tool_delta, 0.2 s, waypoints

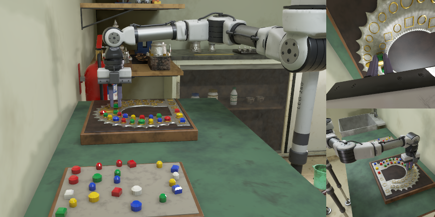R -161 299 1098, 0 100 0, 99 0 12, 15. Base. Camera 364, 0 28 96, 100 -1 0

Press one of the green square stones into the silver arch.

R500500507500500500485 B500500500
